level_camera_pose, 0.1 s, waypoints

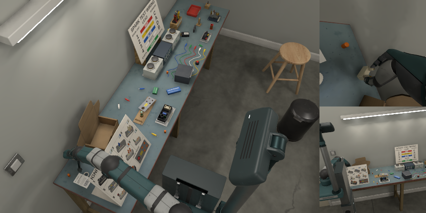R -513 1557 722, 12 93 35, -98 6 18, 19, tips 15 24 124, 15 72 126, 6 43 66. Base. Camera 1614, 0 82 57, 100 0 0
R372889431512593535402506518019t500500500i500500500m500500500 B500500500

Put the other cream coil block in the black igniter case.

R372888430512593535402506518005t500507500i501493499m500501498
